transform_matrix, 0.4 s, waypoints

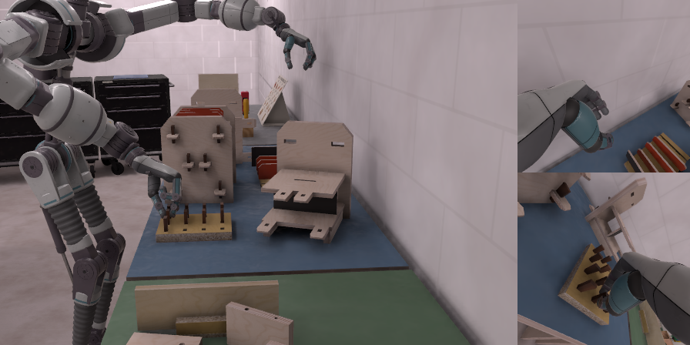R 499 -468 61, 18 -43 -89, 98 13 13, 0, tips 21 46 153, 25 70 155, 9 55 83. L 812 356 415, -1 -47 -88, -100 2 -1, 42, tips 21 -27 153, 34 -89 154, 9 -89 154. Base. Camera 960 -1846 565, -14 95 -26, 99 14 -1
right matrix: -0.063 0.982 0.177 0.499 0.895 0.134 -0.426 -0.468 -0.442 0.132 -0.887 0.061; gripper: 0.000; thumb: 0.021 0.046 0.153; index: 0.025 0.070 0.155; middle: 0.009 0.055 0.083
left matrix: -0.024 -1.000 -0.006 0.812 -0.882 0.024 -0.471 0.356 0.471 -0.006 -0.882 0.415; gripper: 0.042; thumb: 0.021 -0.027 0.153; index: 0.034 -0.089 0.154; middle: 0.009 -0.089 0.154
base: 0.000 0.000 0.000

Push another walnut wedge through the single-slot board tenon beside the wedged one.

right matrix: -0.056 0.983 0.173 0.505 0.899 0.125 -0.420 -0.465 -0.434 0.132 -0.891 0.118; thumb: 0.023 0.062 0.148; index: 0.027 0.054 0.149; middle: 0.009 0.056 0.078
left matrix: -0.024 -1.000 -0.006 0.812 -0.882 0.024 -0.471 0.356 0.471 -0.006 -0.882 0.416; middle: 0.010 -0.089 0.155
